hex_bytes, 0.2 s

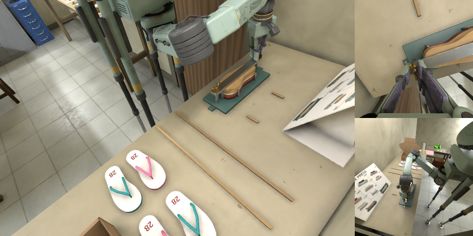R 243 531 750, 1 100 0, -93 1 -36, 16. Base. Camera 632, -13 76 64, 99 17 0

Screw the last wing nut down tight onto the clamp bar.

8058057F58077F581BEDD800800800
